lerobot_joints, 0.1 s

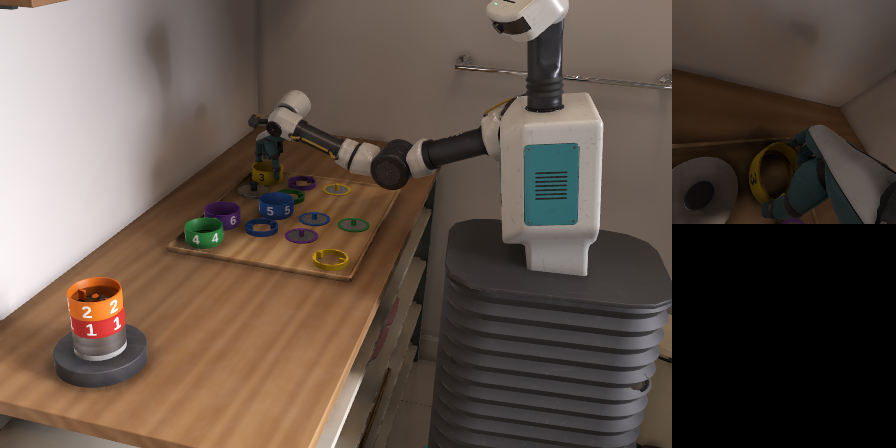R joints 64 16 50 -11 -76 34, 691 -454 839, 0 0 -100, 70 -71 0, 53, tips 15 0 125, 15 94 127, 6 44 67, -10 40 60, -21 40 54. Torso joints 227. Base. Camera 184 1349 1543, 16 -89 -42, -98 -19 4
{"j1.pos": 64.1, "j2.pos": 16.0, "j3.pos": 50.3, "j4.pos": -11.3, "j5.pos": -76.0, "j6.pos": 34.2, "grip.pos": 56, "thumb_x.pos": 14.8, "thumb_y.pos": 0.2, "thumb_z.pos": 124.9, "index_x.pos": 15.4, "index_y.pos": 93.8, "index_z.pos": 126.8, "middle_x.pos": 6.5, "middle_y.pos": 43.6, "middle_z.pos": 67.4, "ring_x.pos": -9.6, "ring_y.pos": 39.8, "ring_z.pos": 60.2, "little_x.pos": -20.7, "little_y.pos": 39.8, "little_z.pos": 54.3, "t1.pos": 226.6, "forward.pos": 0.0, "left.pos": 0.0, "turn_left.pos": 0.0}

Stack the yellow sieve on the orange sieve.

{"j1.pos": 65.2, "j2.pos": 16.1, "j3.pos": 51.4, "j4.pos": -11.3, "j5.pos": -77.8, "j6.pos": 33.5, "grip.pos": 40, "thumb_x.pos": 15.7, "thumb_y.pos": 23.6, "thumb_z.pos": 124.9, "index_x.pos": 16.0, "index_y.pos": 75.0, "index_z.pos": 128.2, "middle_x.pos": 6.5, "middle_y.pos": 43.6, "middle_z.pos": 64.8, "ring_x.pos": -9.6, "ring_y.pos": 40.3, "ring_z.pos": 57.5, "little_x.pos": -20.7, "little_y.pos": 39.6, "little_z.pos": 52.9, "t1.pos": 226.6, "forward.pos": 0.0, "left.pos": 0.1, "turn_left.pos": 0.0}
